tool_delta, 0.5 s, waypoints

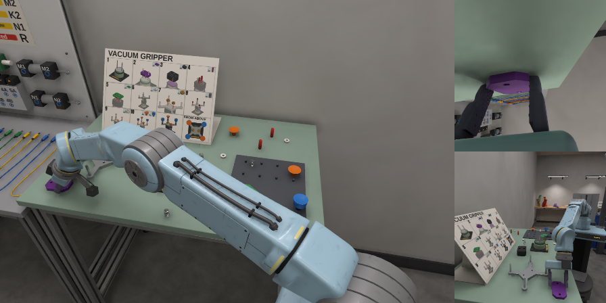R -481 633 613, -52 85 7, -13 0 -99, 51. Base. Camera 651, 1 62 78, 100 -2 0

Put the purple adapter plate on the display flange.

R471502441500500500491 B500500500
